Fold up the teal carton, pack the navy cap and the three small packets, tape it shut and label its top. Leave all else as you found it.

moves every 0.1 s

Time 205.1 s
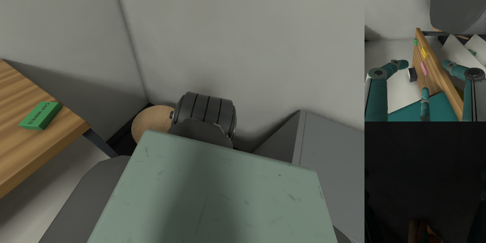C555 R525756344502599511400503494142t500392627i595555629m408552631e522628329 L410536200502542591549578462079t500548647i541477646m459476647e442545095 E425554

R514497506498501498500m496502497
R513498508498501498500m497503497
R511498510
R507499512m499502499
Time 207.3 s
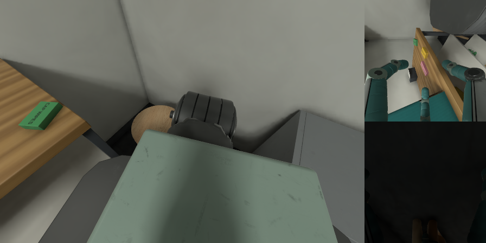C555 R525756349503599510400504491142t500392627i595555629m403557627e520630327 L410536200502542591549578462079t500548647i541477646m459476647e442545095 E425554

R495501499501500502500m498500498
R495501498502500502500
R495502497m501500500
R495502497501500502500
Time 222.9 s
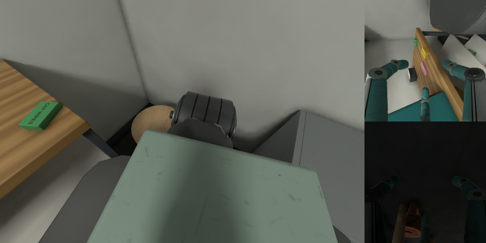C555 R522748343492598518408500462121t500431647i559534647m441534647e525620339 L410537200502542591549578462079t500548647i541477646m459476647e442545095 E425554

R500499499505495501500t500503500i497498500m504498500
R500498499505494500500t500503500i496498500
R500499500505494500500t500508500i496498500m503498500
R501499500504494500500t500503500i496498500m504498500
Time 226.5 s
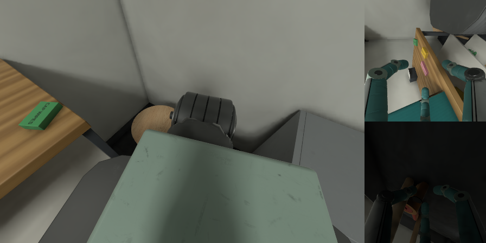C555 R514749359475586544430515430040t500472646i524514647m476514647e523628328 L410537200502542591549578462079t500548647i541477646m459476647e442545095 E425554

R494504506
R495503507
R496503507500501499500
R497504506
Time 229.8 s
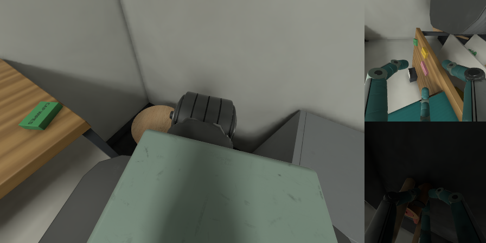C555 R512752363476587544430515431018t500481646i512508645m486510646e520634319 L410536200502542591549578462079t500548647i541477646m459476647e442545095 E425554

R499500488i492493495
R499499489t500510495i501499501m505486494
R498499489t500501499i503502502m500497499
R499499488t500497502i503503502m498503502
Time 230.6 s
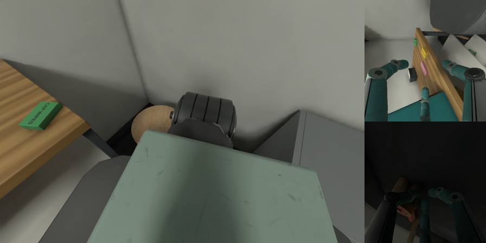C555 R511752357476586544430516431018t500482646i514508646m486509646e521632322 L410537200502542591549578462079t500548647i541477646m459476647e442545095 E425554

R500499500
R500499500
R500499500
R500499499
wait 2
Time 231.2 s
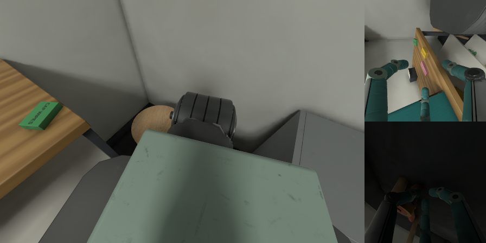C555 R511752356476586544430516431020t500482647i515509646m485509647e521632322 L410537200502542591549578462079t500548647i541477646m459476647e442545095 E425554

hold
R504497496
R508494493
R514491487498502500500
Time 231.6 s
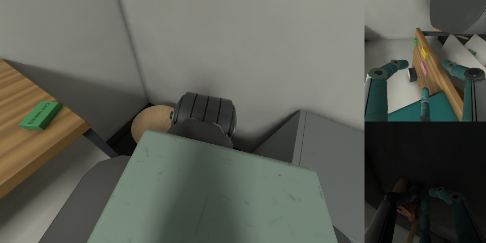C555 R513751355476586544430516431020t500482647i515509646m485509647e522631324 L410537200502542591549578462079t500548647i541477646m459476647e442545095 E425554

R519488482497505500500
R521489480493512499500
R520491481489519499500
R519494483486525498500
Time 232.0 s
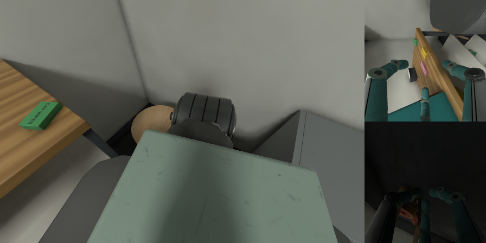C555 R519749349482590540421511440020t500482647i515509646m485509647e527626330 L410536200502542591549578462079t500548647i541477646m459476647e442545095 E425554

R519496483484528498500
R519497483483530498500
R518498484482530498500
R517498484483529498500
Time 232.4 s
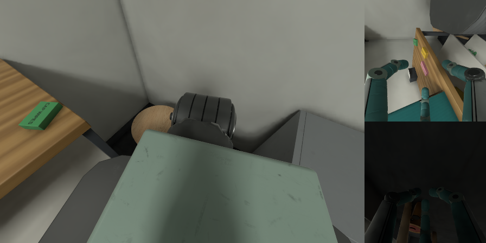C555 R525748343495596527406504466020t500482647i515509646m485509647e529622336 L410537200502542591549578462079t500548647i541477646m459476647e442545095 E425554

R516498487484527498500e497491512
R513498488487522498500
R509498493490516498500
R506499495494510499500
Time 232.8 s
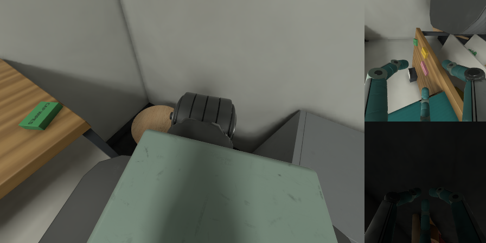C555 R529748339502599514401503489020t500482647i515509646m485509647e528620339 L410537200502542591549578462079t500548647i541477646m459476647e442545095 E425554

hold
hold
hold
hold
Rt500495502i505503502m495502502
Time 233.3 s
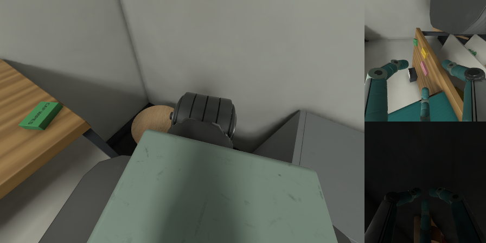C555 R530748339502599512400503492020t500482647i515509646m485509647e528620339 L410537200502542591549578462079t500548647i541477646m459476647e442545095 E425554

R500499500t500474505i525514506m475514505
Rt500444500i551530500m454526501
Rt500425483i564537487m434538485
Rt500443479i555532477
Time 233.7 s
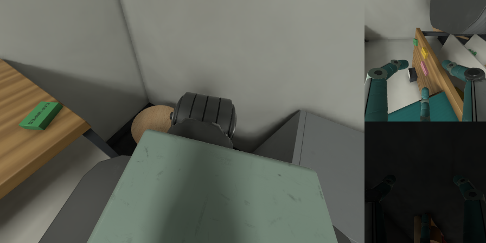C555 R530748339502599512400503492142t500413642i573542645m428541646e528620339 L410537200502542591549578462079t500548647i541477646m459476647e442545095 E425554

Rt500466480i533519479m465521479
hold
hold
hold
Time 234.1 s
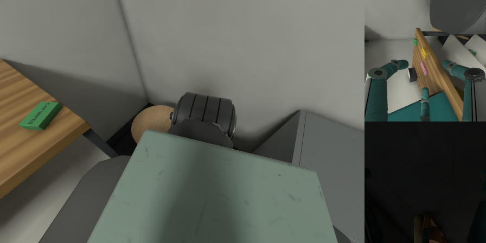C555 R530748339502599512400503492142t500392628i595555629m405555629e528620339 L410537200502542591549578462079t500548647i541477646m459476647e442545095 E425554

hold
R502504502
R504509504499500499500
R506513505
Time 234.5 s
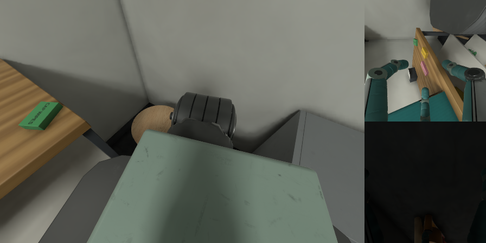C555 R531750340502599511400503492142t500391627i595555629m405555629e528621338 L410537200502542591549578462079t500548647i541477646m459476647e442545095 E425554

R506514506
R506515506499500499500
R506514506
R503511508
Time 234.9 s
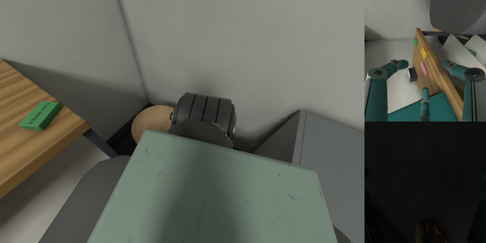C555 R532754342503599510400504492142t500391627i595555629m405555629e527625332 L410537200502542591549578462079t500548647i541477646m459476647e442545095 E425554

R501506511
R497504513
R496503514
R494502511
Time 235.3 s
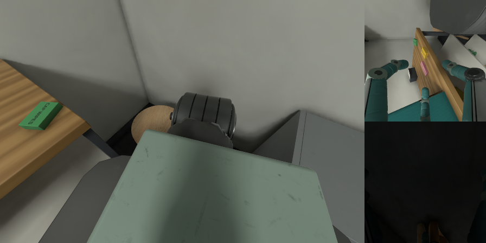C555 R532756345503599510400504492142t500391627i595555629m405555629e526628328 L410537200502542591549578462079t500548647i541477646m459476647e442545095 E425554

R494501507
R493500504
R492500502
R492501499500499502500
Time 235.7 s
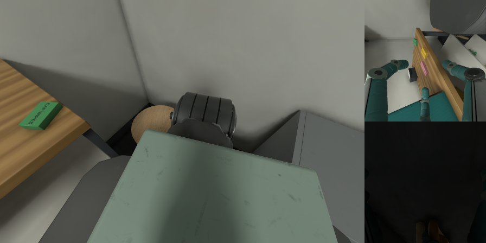C555 R529756347503599510400504491142t500391627i595555629m405555629e524629327 L410537200502542591549578462079t500548647i541477646m459476647e442545095 E425554

R492502496501499503500
R493503494502498504500
R492503493503498504500
R493504492502497504500
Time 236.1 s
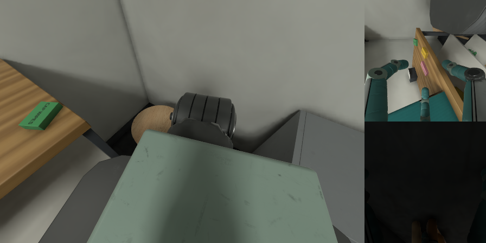C555 R527757345500599512401501490142t500391627i595555629m405555629e525630325 L410537200502542591549578462079t500548647i541477646m459476647e442545095 E425554

R493503493501496504500
R493503493501495505500
R494503494501494505500
R493503494501494505500
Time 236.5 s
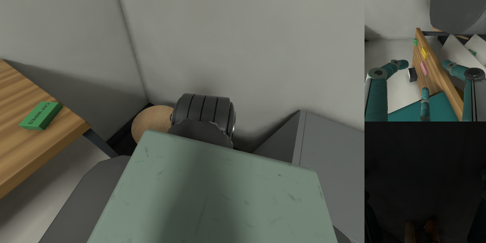C555 R524759343494599513401496485142t500391627i595555629m405555629e527632321 L410537200502542591549578462079t500548647i541477646m459476647e442545095 E425554

R495502494501494504500
R494501494500493503500
R493501494500492503500m500501499
R490501494500491502500
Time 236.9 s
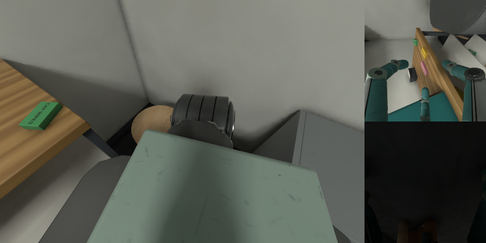C555 R522759342490599513403493479142t500391627i595555629m405555629e528633317 L410537200502542591549578462079t500548647i541477646m459476647e442545095 E425554

R490500494500490502500
R489500495501490501500m498502498
R490500495500490501500
R493500496
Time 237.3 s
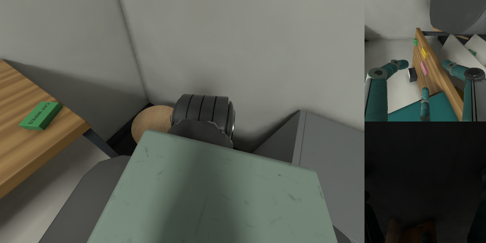C555 R519760340487598512406492467142t500391627i595555629m404555628e528633316 L410537200502542591549578462079t500548647i541477646m459476647e442545095 E425554

R495500497500496501500m499501499
hold
hold
R500499500
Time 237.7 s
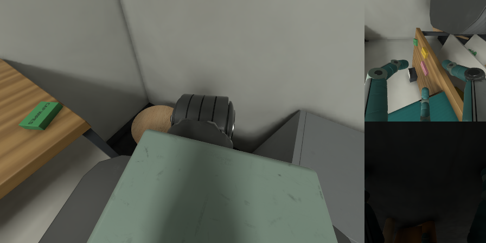C555 R518760339486598512407491466142t500391627i595555629m403556628e528634316 L410537200502542591549578462079t500548647i541477646m459476647e442545095 E425554

Rm501500501
hold
R501499500
R504497500
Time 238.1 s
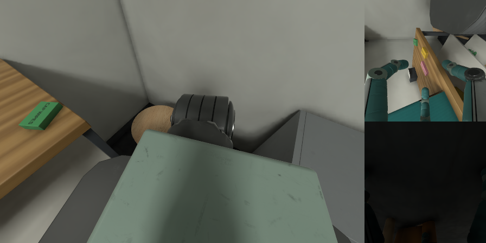C555 R518760339486598512407491465142t500391627i595555629m404556628e528634316 L410537200502542591549578462079t500548647i541477646m459476647e442545095 E425554

R507493500501500502500
R505488501504500505500
R500483503506500508500
R493486507506500508500
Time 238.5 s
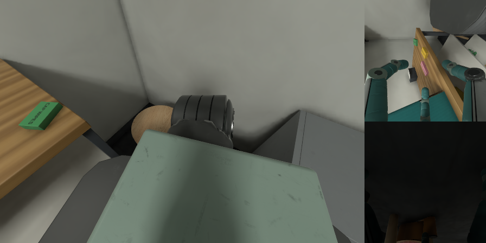C555 R519757339483597514407488465142t500391627i595555629m404556629e535631317 L410537200502542591549578462079t500548647i541477646m459476647e442545095 E425554

R487491511505500506500
R483498513504500504500
R482501512503500503500
R482503512503500503500
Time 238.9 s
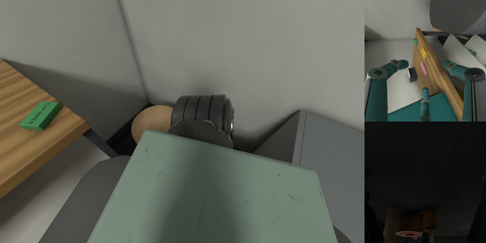C555 R514755344477595519408485464142t500391627i595555629m404556629e537631315 L410537200502542591549578462079t500548647i541477646m459476647e442545095 E425554

R483503511502500503500
R487503508
R490501506
R494500504501500501500
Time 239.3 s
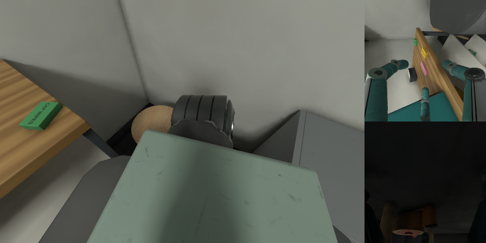C555 R510756346475595521408484464142t500391627i595555629m404556629e531634313 L410537200502542591549578462079t500548647i541477646m459476647e442545095 E425554

R494500503
R495500502
R496500502
R497500502
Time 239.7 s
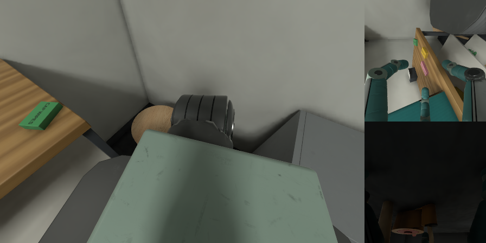C555 R509756347474594521408483464142t500391627i595555629m404556629e530635312 L410537200502542591549578462079t500548647i541477646m459476647e442545095 E425554

hold
hold
hold
hold
R500501499499500499500
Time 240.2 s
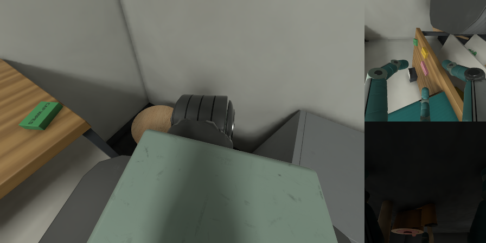C555 R508756347475594521408483464142t500391627i595555629m404556629e529635312 L410537200502542591549578462079t500548647i541477646m459476647e442545095 E425554

R500503498497500496500
R501504498494500494500
R503505499493500492500
R504505500493500491500
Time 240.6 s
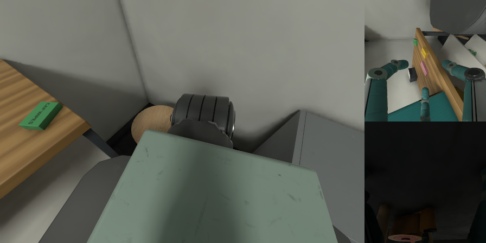C555 R508758346479596517408486465142t500391627i595555629m404556629e525634315 L410537200502542591549578462079t500548647i541477646m459476647e442545095 E425554

R505504500495500493500
R506502500497501495500e489501502
R507501498498501497500e499500502
R508500496499501498500m501499501e504499503
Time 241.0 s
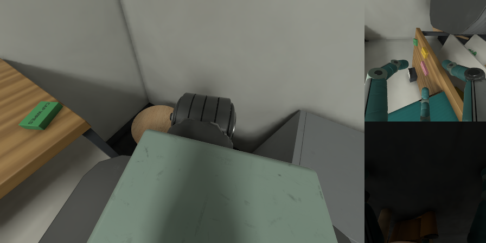C555 R510759346486598512407491466142t500391627i595555629m402557626e520635316 L410536200502542591549578462079t500548647i541477646m459476647e442545095 E425554

R508500496499502498500m502498502e504498502
R508500496499502498500m503497503e504498502
R508500496499502498500m503497503e503499502
R508501495499502498500e503499501
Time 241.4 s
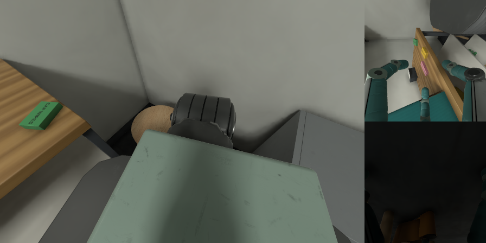C555 R512759345487598513406492467142t500391627i595555629m404556628e522634317 L410537200502542591549578462079t500548647i541477646m459476647e442545095 E425554

R509501495
R508501495498502498500
R509501496499502498500
R509501496499503498500
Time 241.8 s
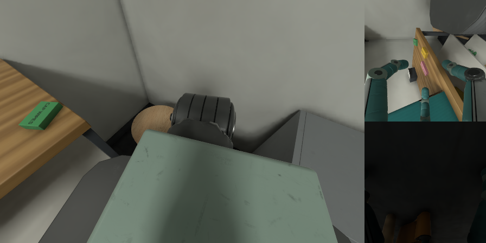C555 R514759344489599512405493469142t500391627i595555629m406555629e523634318 L410537200502542591549578462079t500548647i541477646m459476647e442545095 E425554

R508500498
R508500497499503498500
R509500497m500499500
R508499497499502499500
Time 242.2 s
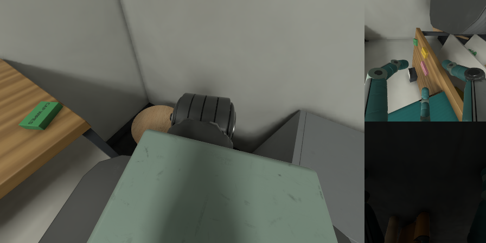C555 R517759343491599513404495471142t500391627i595555629m406555630e524633318 L410537200502542591549578462079t500548647i541477646m459476647e442545095 E425554

R507499498m499499500
R507499498500502500500m498499499
R507499498500502500500
R507499499
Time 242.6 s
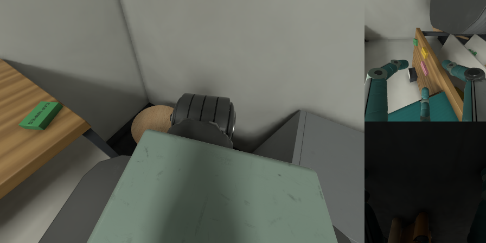C555 R519759343491599513404495473142t500391627i595555629m405554629e525633319 L410537200502542591549578462079t500548647i541477646m459476647e442545095 E425554

R507499499500502499500m499500500
R507499499m499500499
R507499499
R507499500500502500500
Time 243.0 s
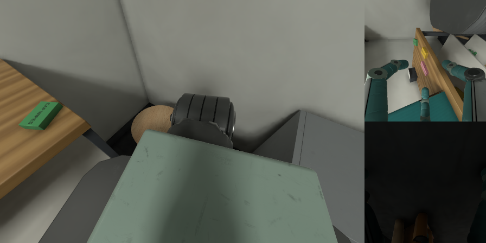C555 R521759342492599513404496474142t500391627i595555629m405554629e526633319 L410537200502542591549578462079t500548647i541477646m459476647e442545095 E425554

R508499500
R506500500
Rm499501499
R502500499
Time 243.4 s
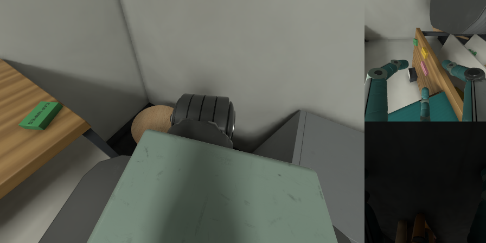C555 R523759342492599513403496475142t500391627i595555629m405555629e527633318 L410537200502542591549578462079t500548647i541477646m459476647e442545095 E425554

hold
Rm499500499
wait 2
R496498500501500501500m499501499
R495496499503500501500
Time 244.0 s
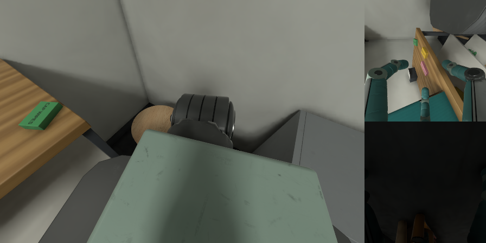C555 R523759342492599513403496475142t500391627i595555629m405555629e528633318 L410537200502542591549578462079t500548647i541477646m459476647e442545095 E425554

R496494498504501502500
R499493497504501502500e503491518
R501493496504501502500e504492515
R500493496505501502500e504493511
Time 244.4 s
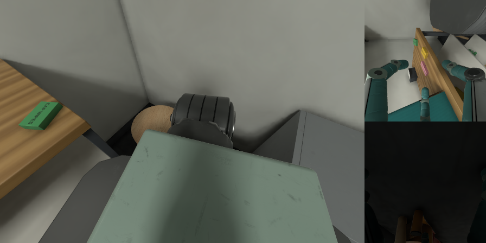C555 R522758342491598517403495475142t500391627i595555629m404555628e529630323 L410537200502542591549578462079t500548647i541477646m459476647e442545095 E425554

R500493494505502503500e506495507
R501494494505503503500
R501494493505503503500
R501494494505504503500
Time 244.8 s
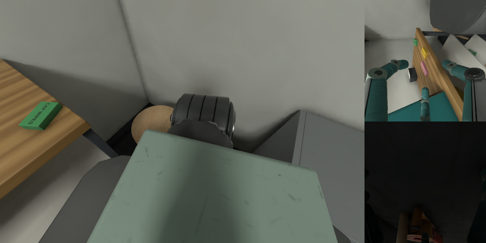C555 R521756340488597523403494477142t500391627i595555629m404555628e531629324 L410537200502542591549578462079t500548647i541477646m459476647e442545095 E425554

R501494495505503502500t500502501i498499502m503498502
R500495497504503502500t500508506i490494509m510494509
R498495500t500502501i497498502m503498502
R498496502502502501500t500509506i489493508m511494508
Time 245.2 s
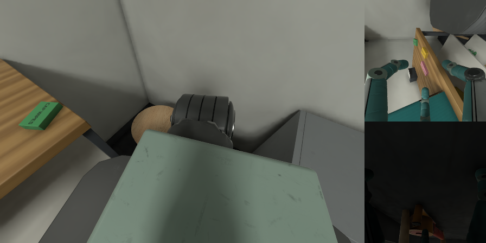C555 R521754339487595528402492481142t500396631i589552634m410552633e533628324 L410537200502542591549578462079t500548647i541477646m459476647e442545095 E425554

R498496502502501501500t500501501i502501498m500500499
R499496502502501501500t500503502i497498502m504498503
R499496502502501501500t500513508i482490509m518490509
R498496502502502501500t500502502i498499500m502499500
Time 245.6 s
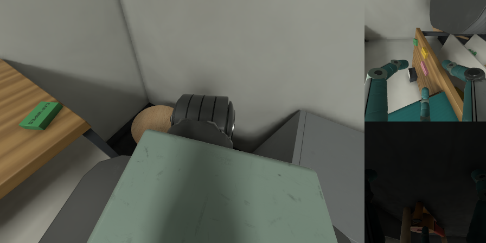C555 R521753340487594530402492481142t500400633i586550636m414549636e533628325 L410537200502542591549578462079t500548647i541477646m459476647e442545095 E425554

R498496502t500499501i501501499m499501499
R498496502502502501500t500495498i502501499m497501499
R498496502t500506503i487492507m513493507
R498497502502502501500t500505504i499499502m501499502
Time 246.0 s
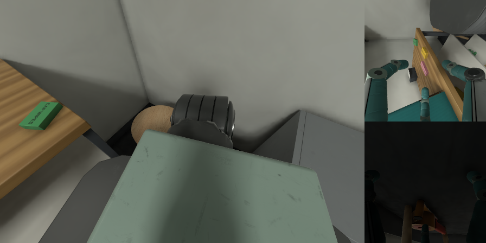C555 R520752340486594532402492483142t500403637i578545640m422545640e534627326 L410537200502542591549578462079t500548647i541477646m459476647e442545095 E425554

R498497502t500509505i492495504m508495504
R498497502502501501500t500499500i504502499m496502499
R498496502502501501500t500502502i500500501m500500501
R498496503502501501500t500501502
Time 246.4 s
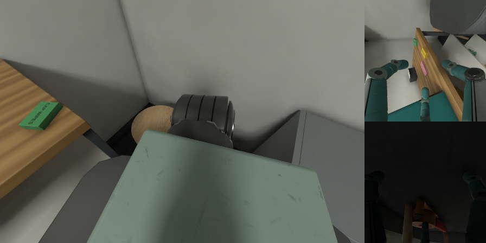C555 R520751341486593534402491484142t500408640i577544642m423544642e534627326 L410537200502542591549578462079t500548647i541477646m459476647e442545095 E425554

R498496502502502501500t500505503i497498502m503498502
R498496502i496498502m504498502
R498496502502502501500t500513505i482490507m518490507
R498496503t500501501i499500501m501500501
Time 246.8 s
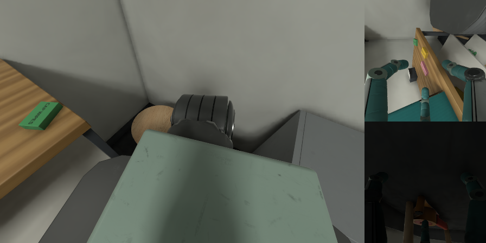C555 R519750342486592536401491486142t500413643i574542644m426542644e535627326 L410537200502542591549578462079t500548647i541477646m459476647e442545095 E425554

R498497503502502501500t500501501i499500501m501500501
R498497503502502501500t500499501
R498498503502502502500t500504502i497498500m503498500
R498499503502502502500t500506502i497498501m503498501
